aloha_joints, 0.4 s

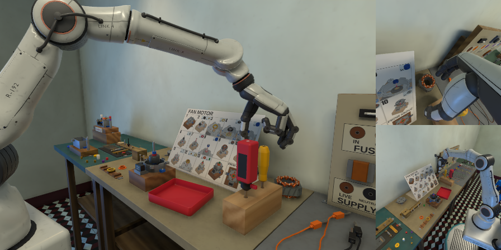R joints 35 26 78 -27 49 25, 659 -430 191, 11 10 -99, 45 -89 -4, 94, tips 21 9 177, 34 124 178, 9 125 178, -14 57 94, -30 56 85. Torso joints 399. Base. Camera -56 -627 366, 81 56 -17, 57 -82 -1
[0.615, 0.454, 1.354, -0.470, 0.863, 0.440, 0.69, 0.021, 0.009, 0.177, 0.034, 0.124, 0.178, 0.009, 0.125, 0.178, -0.014, 0.057, 0.094, -0.030, 0.056, 0.085, 0.399, 0.000, 0.000, 0.000]

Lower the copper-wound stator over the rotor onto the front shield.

[0.644, 0.713, 1.078, -0.482, 0.870, 0.521, 0.69, 0.022, 0.008, 0.177, 0.034, 0.123, 0.178, 0.009, 0.125, 0.178, -0.014, 0.057, 0.094, -0.030, 0.056, 0.085, 0.399, 0.000, 0.000, 0.000]
